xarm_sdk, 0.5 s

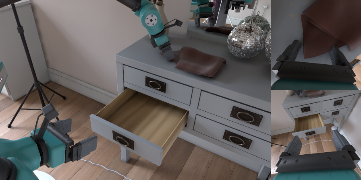R 464 -305 860, 77 55 -30, 60 -80 7, 94. L 878 172 820, 48 -6 -88, -13 -99 -1, 94. Camera 515 -730 1290, 18 79 -58, 97 -22 0
right.set_servo_cartesian([464.3, -305.2, 859.8, 167.8, -71.8, 48.5])
right.set_gripper_position(850)
left.set_servo_cartesian([877.6, 172.4, 819.9, -179.7, -28.7, -7.8])
left.set_gripper_position(848)

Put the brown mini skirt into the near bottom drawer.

left.set_servo_cartesian([877.8, 172.8, 818.8, -179.8, -28.7, -7.5])
left.set_gripper_position(452)
